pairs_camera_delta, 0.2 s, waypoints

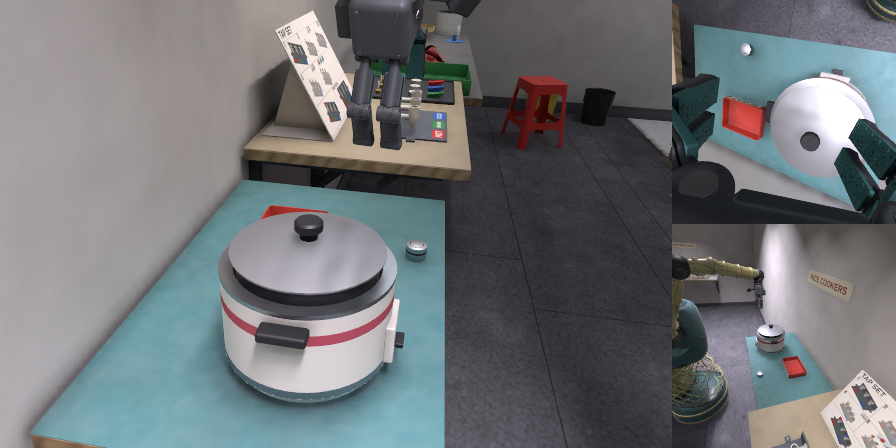R 62 -132 610, 10 62 78, -29 77 -57, 112. Camera 545, 3 -88 -47

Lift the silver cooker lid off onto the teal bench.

position x=-34 y=+22 z=+17 rotation rx=-8.4 ry=-3.5 rz=+0.6
